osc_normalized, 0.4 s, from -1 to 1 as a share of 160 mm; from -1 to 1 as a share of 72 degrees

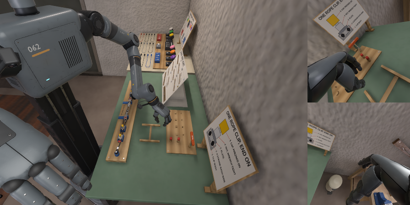R 477 -283 532, 0 0 -100, 100 0 0, 96, tips 17 -13 122, 29 106 123, 6 107 125, -18 107 121. L 446 243 90, 0 0 -100, -100 -6 0, 27, tips 17 -25 123, 25 -69 124, 6 -68 124, -13 -40 67. Base. Camera 671 -299 794, -34 65 -68, 88 47 2

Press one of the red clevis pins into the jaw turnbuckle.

[0.000, 0.000, 0.000, 0.000, 0.000, 0.000, -1.00, 0.000, 0.000, 0.000, 0.000, 0.000, 0.000, 0.000, 0.000, 0.000, 0.000, 0.000, 0.000, 0.526, -0.079, 0.003, 0.007, 0.003, -0.087, 0.42, 0.000, 0.000, 0.000, 0.000, 0.000, 0.000, 0.000, 0.000, 0.000, 0.000, 0.000, 0.000, 0.000, 0.000, 0.000]
